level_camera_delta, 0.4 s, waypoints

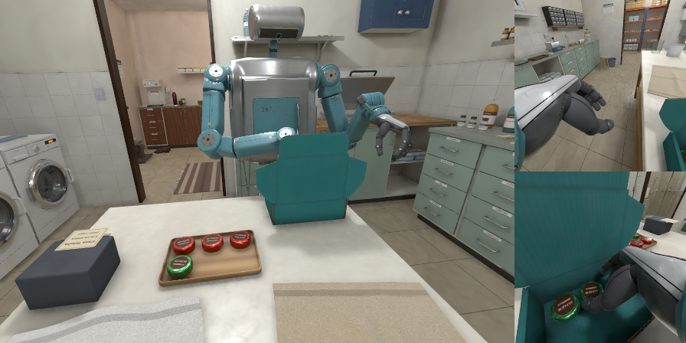R 129 328 633, 47 77 -44, -68 0 -74, 41, tips 15 8 125, 15 86 126, 6 43 74. L 403 209 695, -37 79 -50, -73 8 68, 32, tips 15 -23 125, 21 -70 125, 4 -70 125. Base. Camera 384, -1 35 94, 100 2 0

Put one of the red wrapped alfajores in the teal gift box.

R462460512496480515501t500500500i500499500m500500500 L500500500500500500499i500501500m500500500
